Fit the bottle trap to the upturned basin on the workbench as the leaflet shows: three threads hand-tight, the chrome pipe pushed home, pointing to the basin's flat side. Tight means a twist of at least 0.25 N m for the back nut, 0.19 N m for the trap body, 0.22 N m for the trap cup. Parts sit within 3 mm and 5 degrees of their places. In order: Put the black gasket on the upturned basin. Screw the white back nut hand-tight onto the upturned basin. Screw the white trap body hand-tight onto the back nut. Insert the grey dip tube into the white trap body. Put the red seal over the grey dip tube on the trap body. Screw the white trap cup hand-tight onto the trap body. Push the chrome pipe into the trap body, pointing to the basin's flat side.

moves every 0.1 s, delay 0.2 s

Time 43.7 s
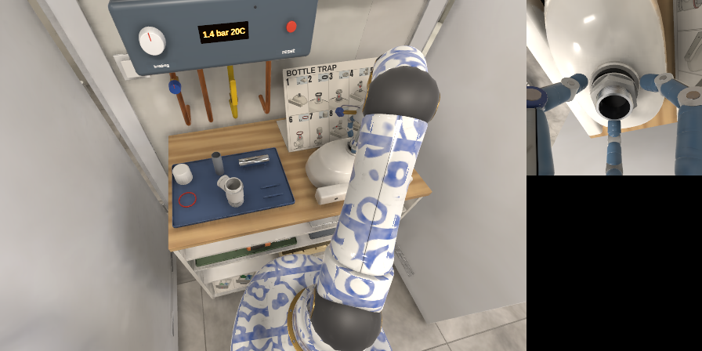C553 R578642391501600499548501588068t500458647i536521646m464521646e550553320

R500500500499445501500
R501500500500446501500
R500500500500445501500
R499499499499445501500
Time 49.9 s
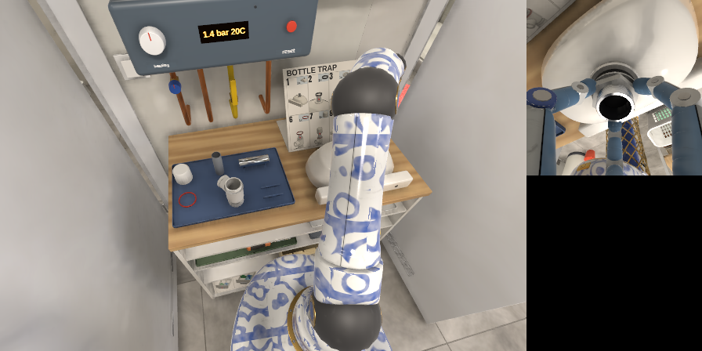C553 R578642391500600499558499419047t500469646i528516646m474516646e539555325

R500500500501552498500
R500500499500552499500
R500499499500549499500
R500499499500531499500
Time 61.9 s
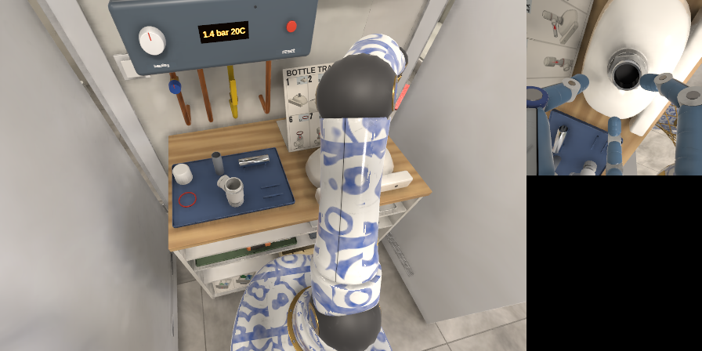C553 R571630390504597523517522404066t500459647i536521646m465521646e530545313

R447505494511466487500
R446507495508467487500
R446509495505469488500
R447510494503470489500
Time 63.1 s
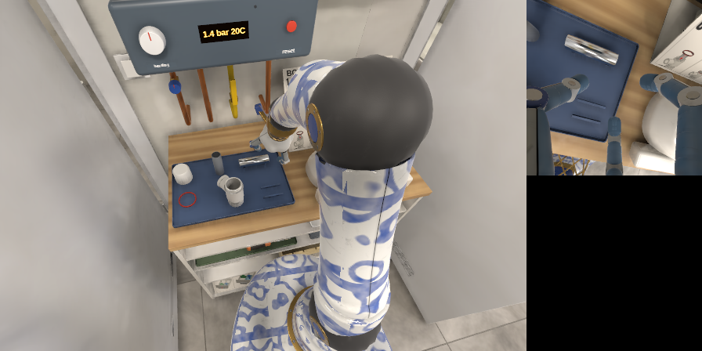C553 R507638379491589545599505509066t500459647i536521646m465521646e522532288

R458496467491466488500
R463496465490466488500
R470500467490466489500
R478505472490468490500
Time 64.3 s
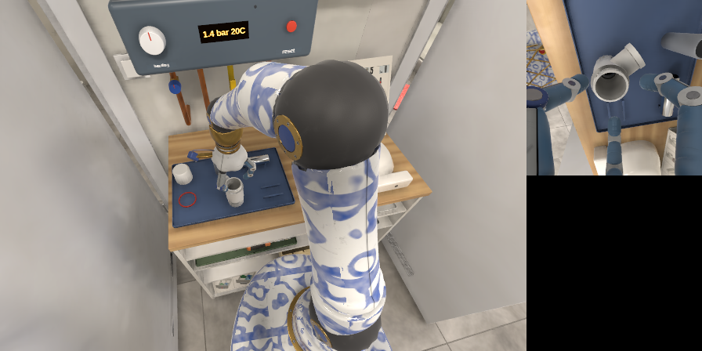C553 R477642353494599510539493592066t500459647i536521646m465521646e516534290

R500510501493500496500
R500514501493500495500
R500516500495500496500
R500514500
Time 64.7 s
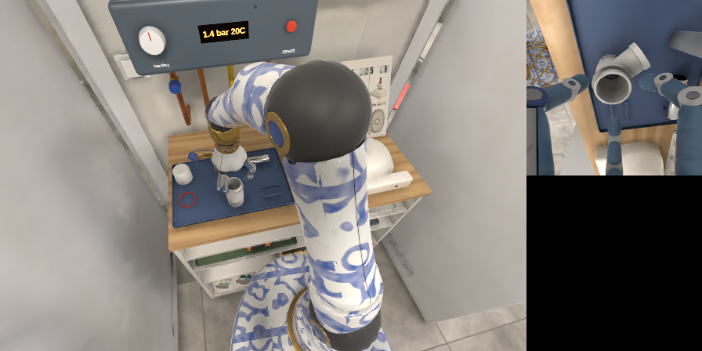C553 R477645353498600504539498592066t500459647i536521646m465521646e514536293

R500511501499500500500
R500506500
hold
hold
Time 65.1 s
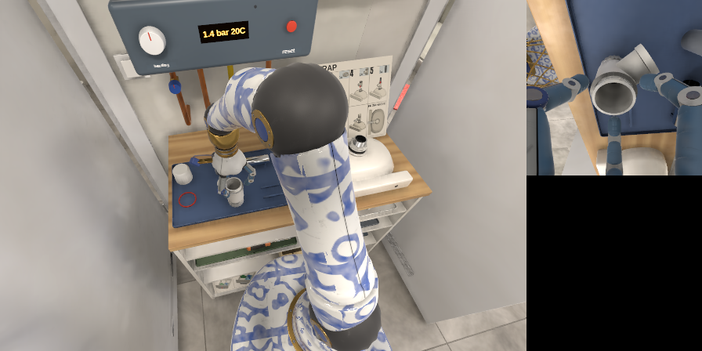C553 R477651353500600500539500592066t500459647i536521646m465521646e510539298

hold
Rt500505500i496498500m504497500
hold
Rt500505500i496498500
Rt500505500i496498500m504498500
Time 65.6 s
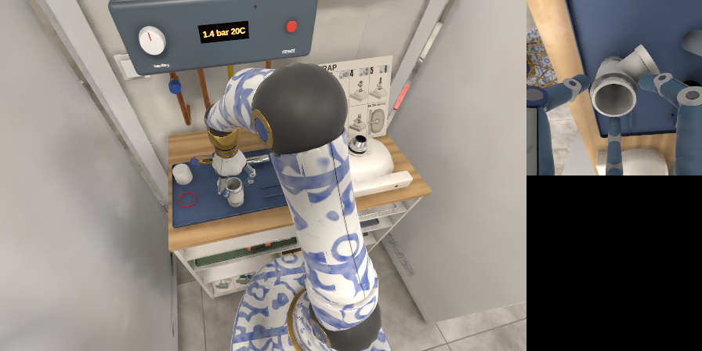C553 R477651353500600500539500592063t500461647i535520646m466520646e510539298

Rt500505500i496498500m504498500
Rt500505500i496498500m504498500
Rt500505500i496498500m504498500
Rt500505500i496498500m504498500
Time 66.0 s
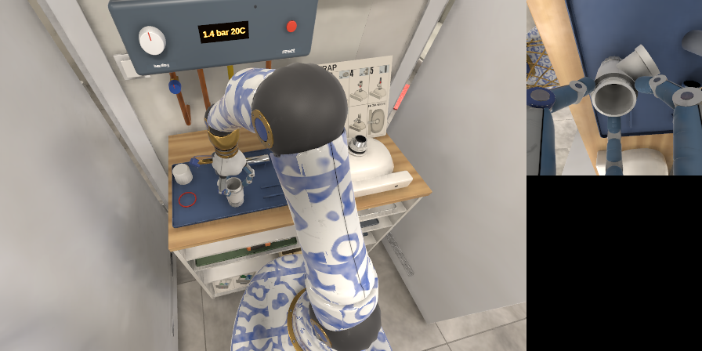C553 R477651353500600500539500592052t500467647i530517646m471517646e510539298

Rt500500499i496498500m499500500
Rt500504499i496497499m504497499
Rt500512495i486492494m515491494
Rt500521492i477486489m525485488
Rt500523490i474485486m528484485
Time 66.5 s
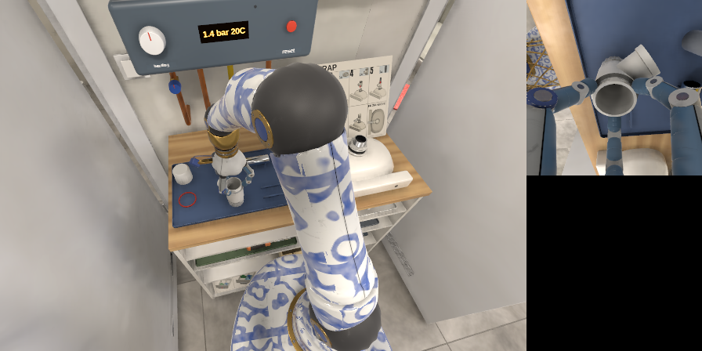C553 R477651353500600500539500592048t500469647i527516647m472517647e510539298

Rt500522491m527484486
hold
Rm526482486
Rt500520492
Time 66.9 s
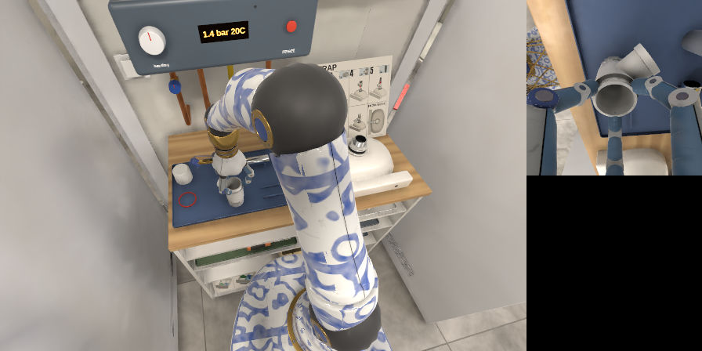C553 R477651353500600500539500592044t500472646i527515646m474517646e510539298

R500494500501498500500
R501484501503495501500
R505476506508488502500
R512472514515478503500i473486487
R519473525519472502500
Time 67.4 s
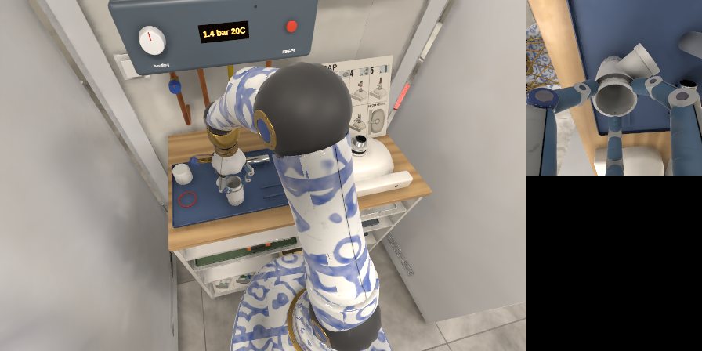C553 R477648353499600502536498593044t500472646i527515646m474516646e512538296

R526478534520471499500
R530483539518471496500
R534485539516472494500
R537485538515474492500i472487486
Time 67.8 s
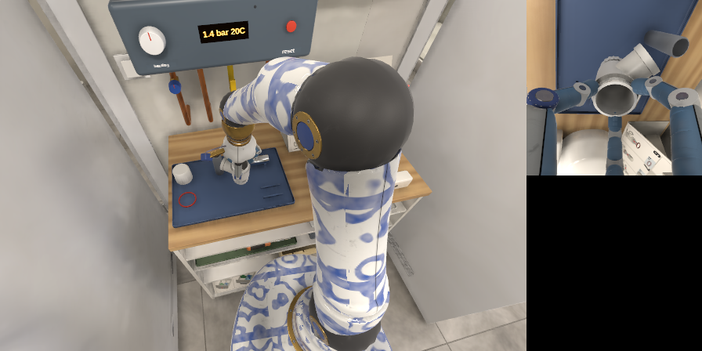C553 R484637364492596526500474597044t500472646i527515646m474516646e520533288

R539484536514475489500
R541483533512475487500
R543482527509476485500
R547481523508477484500
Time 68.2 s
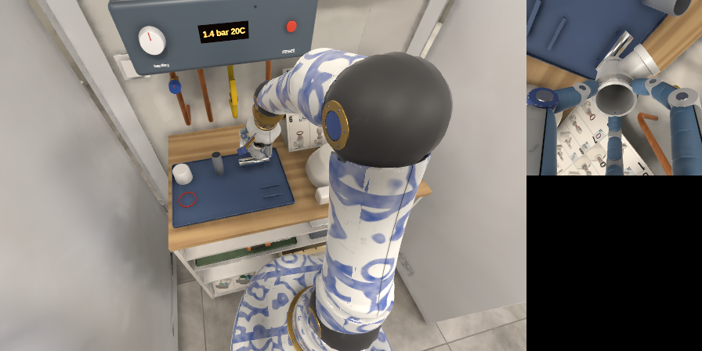C553 R499631381489590543459457580044t500472646i526515646m474516646e527532288

R549481518507477483500
R551481514505477482500
R551482509503477481500
R551483506501477481500
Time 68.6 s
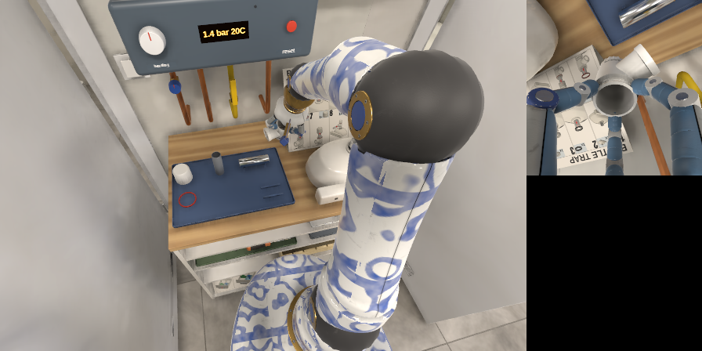C553 R519623392492586550426461555044t500472646i526515646m473516646e533532289

R553482504498477481500
R552481504494477482500
R552479504490475483500
R550479505485473484500
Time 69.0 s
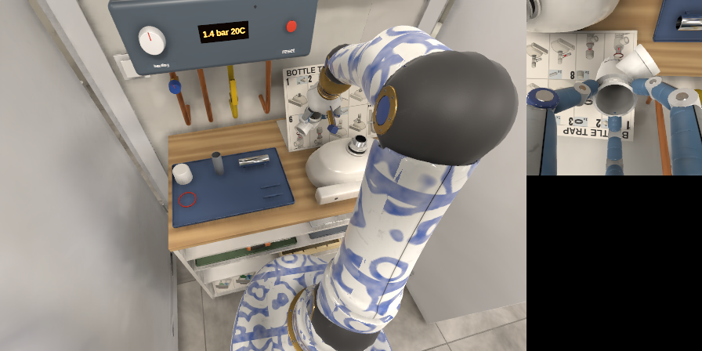C553 R541615395498587549404484524044t500472646i526515646m473516646e538532288

R548481505481471487500
R542488505478471491500
R534499504477472495500
R523508504479476497500
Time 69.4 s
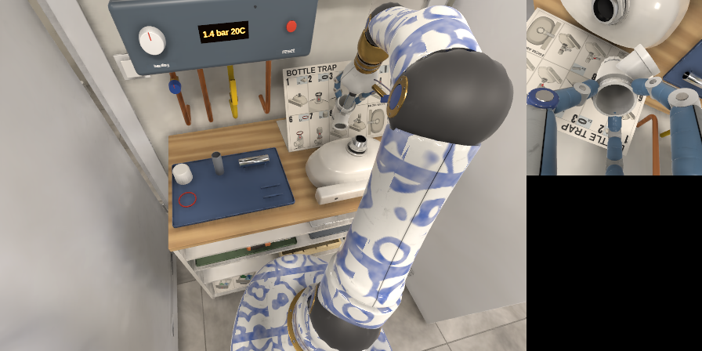C553 R563606397502595531402507483044t500472646i526515646m473516646e546537299

R511513503484482499500
R502512501490489500500
R499506500
Ri472488486m527481485
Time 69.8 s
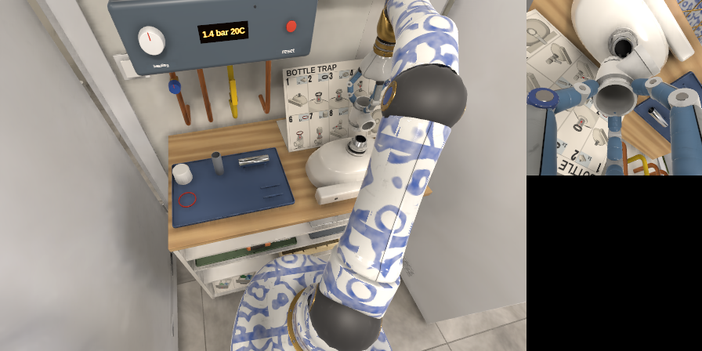C553 R573608397500600502414501448044t500472646i526516646m473516646e555551317

hold
hold
hold
R504501495500499500500
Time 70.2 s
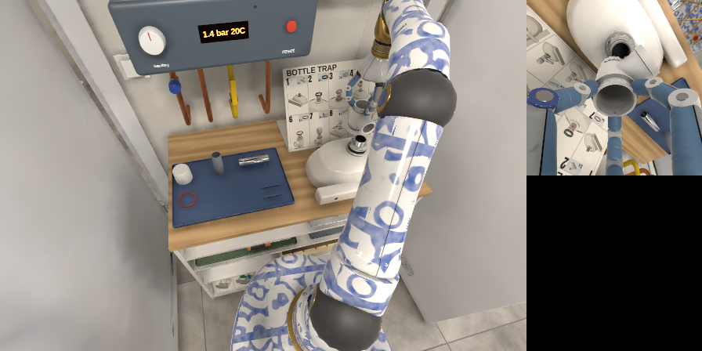C553 R573610397500600498416499445044t500472646i526516646m473516647e555553319

R509503489500498500500
R511505485500497500500
R510505485500497500500
R507506490
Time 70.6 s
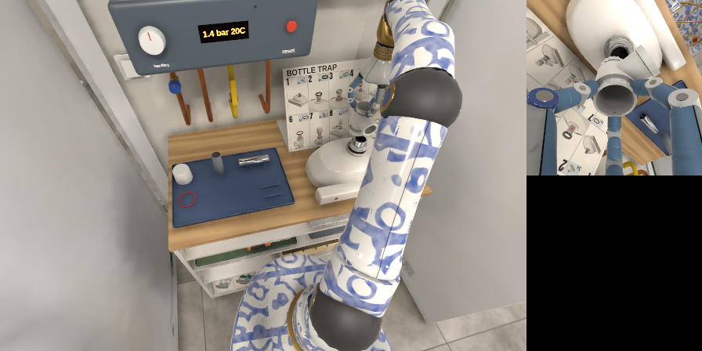C553 R575611395500600499417499444044t500472646i526516646m473516647e556552317

R503508495
R501509499
R500508499
R500505500t500519493m527483485
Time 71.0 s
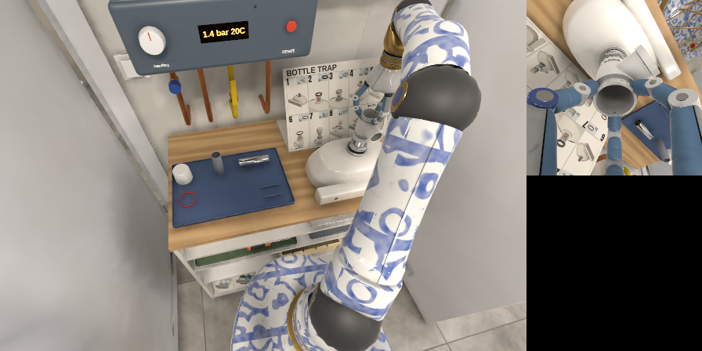C553 R578614391500600499419499442044t500472646i526516646m473516647e557549313

hold
Rt500522491
hold
hold
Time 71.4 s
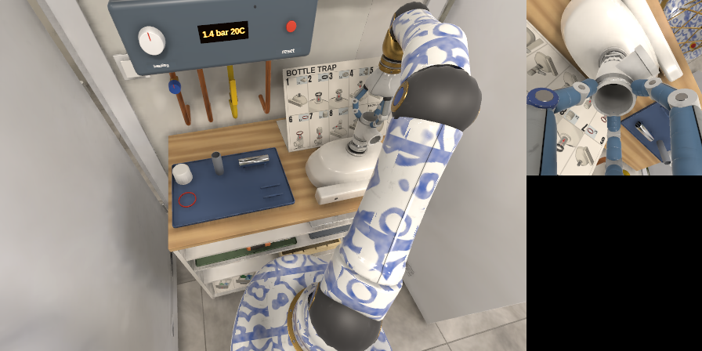C553 R578616391500600499419499442044t500470647i525516646m473515646e557549313

R499502499
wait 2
R500503500i474487486m528485485
R500503501
hold
R500503501
hold
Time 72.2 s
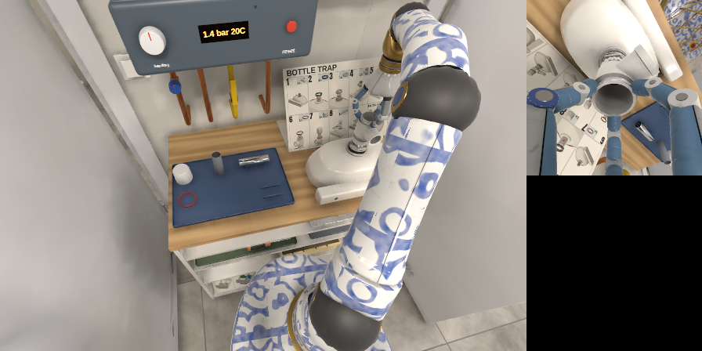C553 R578616391500600498419499442044t500470646i526515646m473515646e557549314

hold
R500503501501521499500
R499503501501543498500
R499502501501553498500m526482485
R499502501501553499500
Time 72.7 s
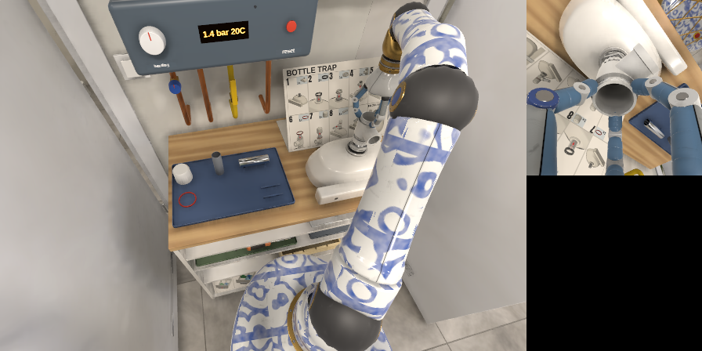C553 R578616391500600499408499460044t500471646i527515646m475517646e557549314

R499502501501553499500
R499502501501554499500i472488486m525482486
R499502502501554499500
R499502502501554498500
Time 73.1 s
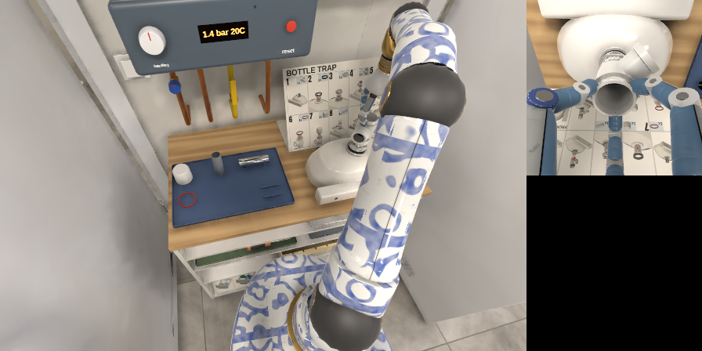C553 R578616391500600498407501536044t500471646i527515646m475516646e553549315

R499502502501553498500
R500502503501553498500
R500502503501554499500
R500502503501554499500
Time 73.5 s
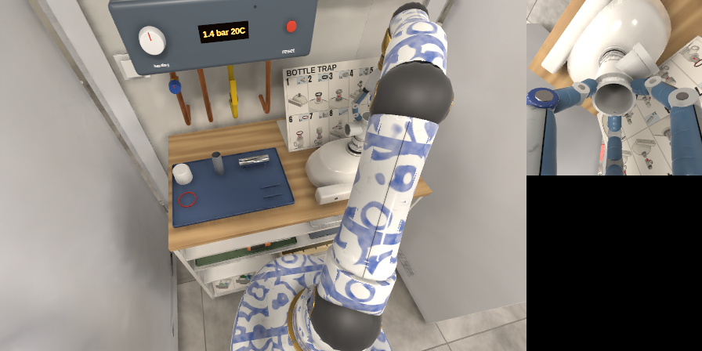C553 R578616392500600499461501592044t500470646i526515646m474516646e550549317

R500502503501553498500
R500501503501553498500
R501501503501554498500
R501501503501554498500
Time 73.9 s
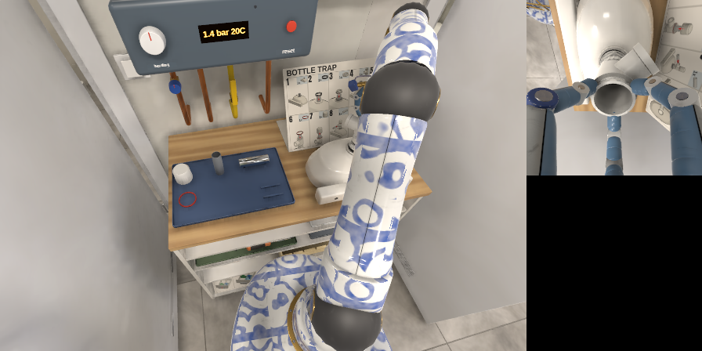C553 R578616392500600499537501593044t500470647i526514646m474515646e547550318

R501501503501554498500
R501501502501554499500
R501501502501554499500i474488487m527483485
R502501502501554498500e489504506
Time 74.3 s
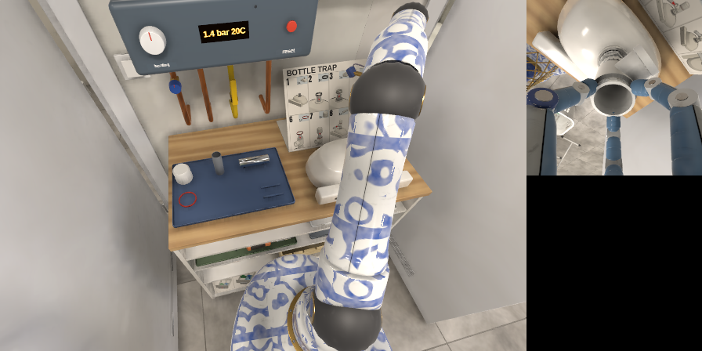C553 R579616392500600498592501538044t500470646i525515646m473515646e544551320

R501501502501554498500
R501501501501554498500
R502501501501553498500
R502501501501553498500i475486487
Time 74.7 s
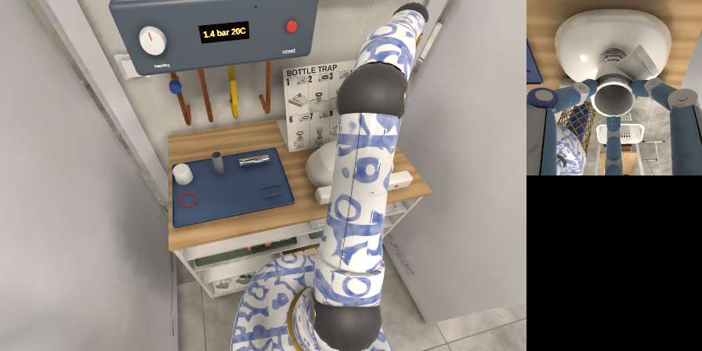C553 R579617392500600498592499461044t500471646i525516646m472515646e540552322

R501501500502554498500
R501501500502554498500
R501501500501554498500
R501501501501553498500
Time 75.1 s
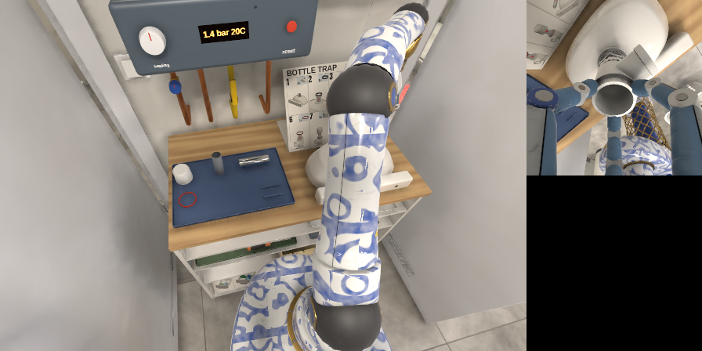C553 R579617392500600499538499407044t500471646i525516646m473516646e537554324

R501501500501548498500
R501501500501543498500e490506505
R501501500501535498500e486511509
R500501500501519499500
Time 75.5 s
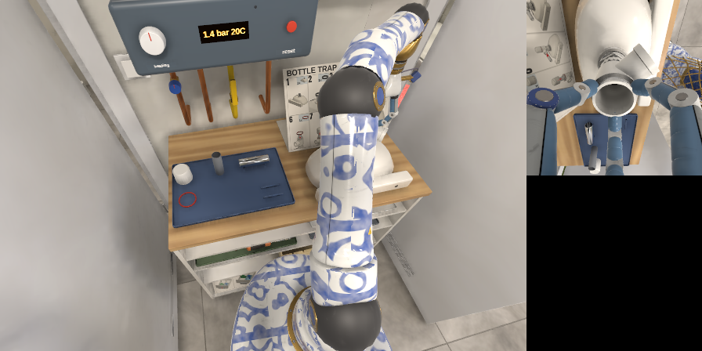C553 R579617391500600498466498406044t500471646i526515646m474516646e534556325

R500501500500506499500
hold
hold
Rt500513496i483491493m516488493
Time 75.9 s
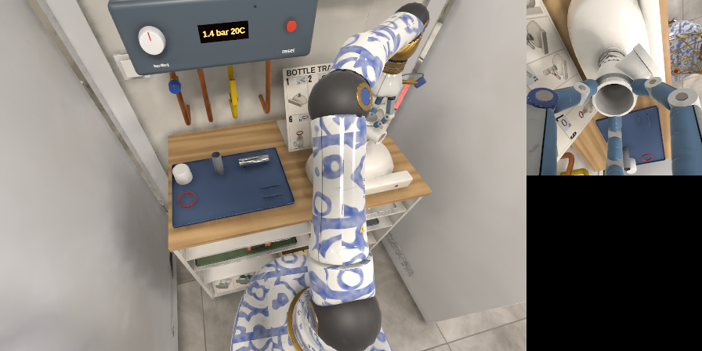C553 R579617391500600498444498417044t500471646i526515646m474516646e531558328

R500501500500499499500t500502499i497498499m503498499
R500501500500498499500t500499500i501500500m499500500
R500501500500498499500t500499500i502501500m499501500
R499501500500496500500t500498500i502501500m498502500
R499500500500490500500t500498500i502501500m498502500
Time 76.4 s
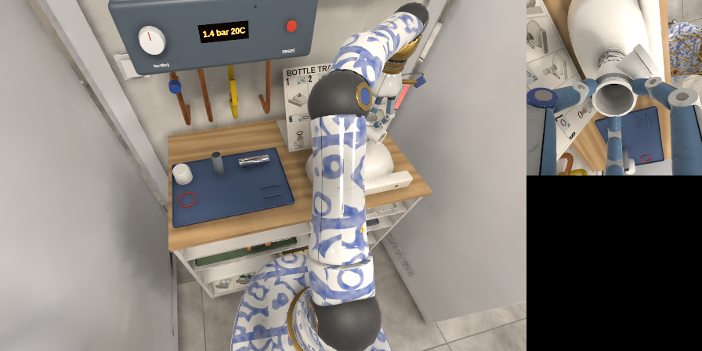C553 R579617391500600499445499416046t500469646i527515646m473516646e531558328

R500500500500473500500t500494500i505503500m494504500
R500500500499457501500t500493500
R500500500499450501500t500494500m497501500
R500499501500448501500t500498500
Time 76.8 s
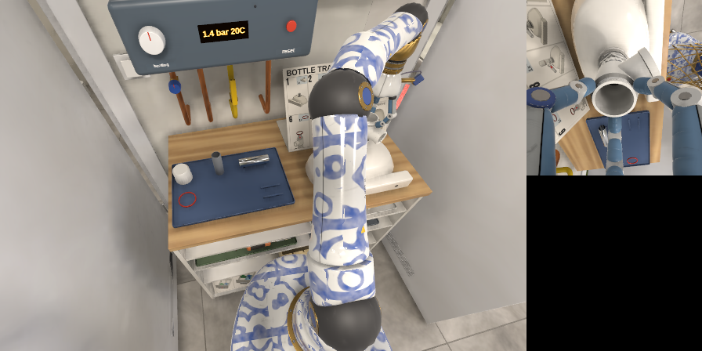C553 R579617391500600499463499407052t500466647i529517646m470518646e531557327

R500499500500447501500e504495496
R501500500499447501500t500501500
R500500500499448501500
R500499500499448501500
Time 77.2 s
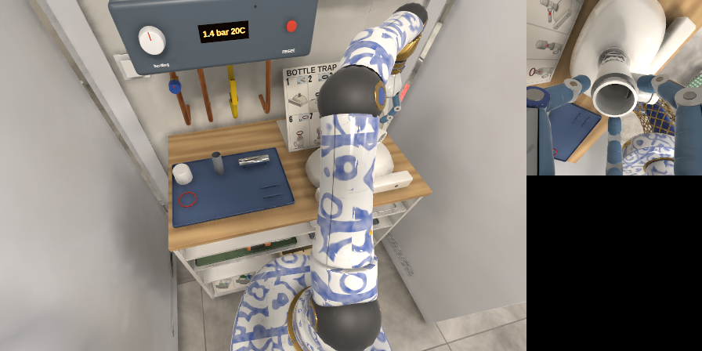C553 R579617392500600499538499408061t500461647i533519646m467519646e534555325

R500500499499447501500
R500500500499447501500
R500500500499448501500
R500499500499448501500
